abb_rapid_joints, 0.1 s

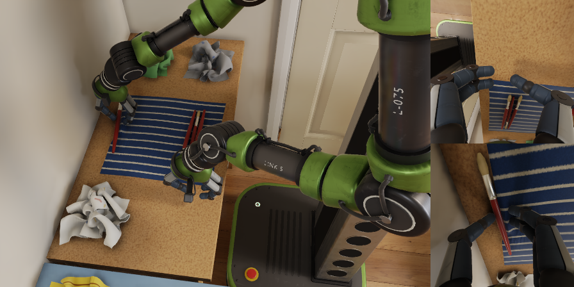R joints -16 18 44 -26 -25 -144, 568 -100 780, 0 0 -100, -100 0 0, 22, tips 0 -20 146, 12 19 146, -12 19 147. L joints -29 -25 96 -30 -38 -132, 310 132 816, -1 0 -100, 100 0 -1, 24, tips 0 21 129, 12 -20 131, -12 -20 131. Torso joints 803. Base. Camera 173 586 1697, 10 -56 -82, -99 -14 -3
T_ROB_R: MoveAbsJ [-16.2,17.6,43.9,-25.7,-24.6,-143.8], vmax, fine, tool0;
T_ROB_R: g_MoveTo 22.2;
T_ROB_R: Set_thumb [0.0,-20.5,145.5];
T_ROB_R: Set_index [11.5,18.7,146.4];
T_ROB_R: Set_middle [-11.5,18.9,146.6];
T_ROB_L: MoveAbsJ [-29.4,-25.5,95.8,-30.3,-38.5,-132.2], vmax, fine, tool0;
T_ROB_L: g_MoveTo 23.9;
T_ROB_L: Set_thumb [0.0,21.0,129.2];
T_ROB_L: Set_index [11.5,-19.9,130.8];
T_ROB_L: Set_middle [-11.5,-20.2,131.0];
Set_torso [803.5];
Set_base [0.0,0.0,0.0];

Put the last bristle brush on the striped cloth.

T_ROB_R: MoveAbsJ [-16.6,15.3,47.4,-25.1,-25.8,-144.2], vmax, fine, tool0;
T_ROB_R: g_MoveTo 21.4;
T_ROB_R: Set_thumb [0.0,-19.7,145.3];
T_ROB_R: Set_index [11.5,18.9,146.4];
T_ROB_R: Set_middle [-11.5,18.2,146.8];
T_ROB_L: g_MoveTo 23.6;
T_ROB_L: Set_thumb [0.0,21.2,129.6];
T_ROB_L: Set_index [11.5,-20.2,130.7];
T_ROB_L: Set_middle [-11.5,-20.3,131.0];
